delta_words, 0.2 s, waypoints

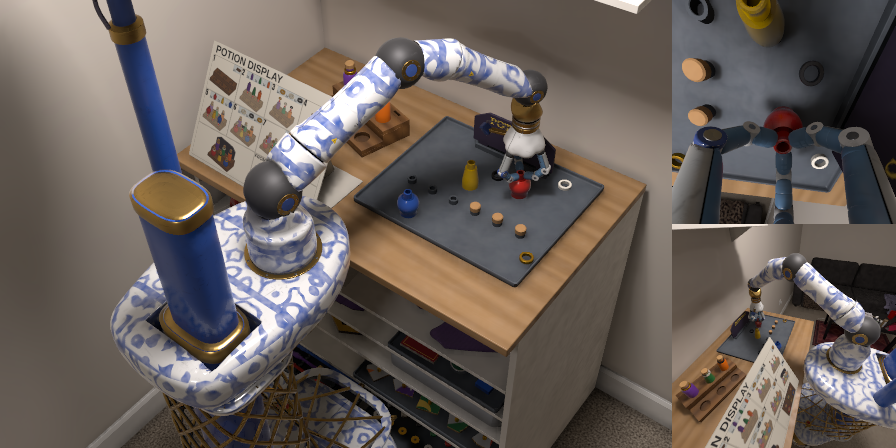R 329 1348 1458, 2 100 1, 85 -2 53, 14, tips 0 -16 132, 13 7 132, -12 7 132. Base. Camera 1409, -5 71 70, 100 7 0

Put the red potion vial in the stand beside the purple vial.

R left 1 up 11 close 14t500505497i493496495m507496495 B500500500
